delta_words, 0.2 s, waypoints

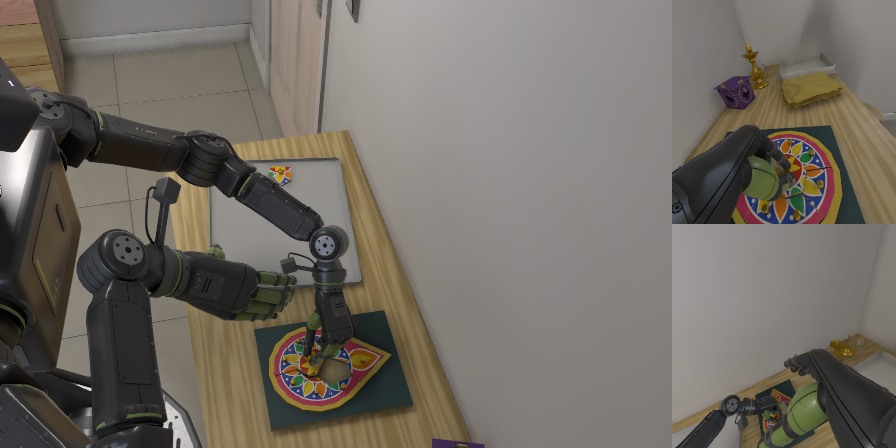R -55 815 596, 27 68 68, 91 6 -42, 96, tips 15 -12 123, 21 106 124, 4 106 125, -13 107 122, -28 104 102. L 48 1217 687, -35 90 -27, -56 3 83, 0, tips 16 -36 125, 16 -56 126, 6 -45 64, -10 -42 57, -22 -41 52. Base. Camera 1264, 6 77 64, 100 -8 0

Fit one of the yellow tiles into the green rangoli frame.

R right 0 tipaway 0 L right 0 cw 1t501492498i501508498m500500500r500501501l500500500 B500500500
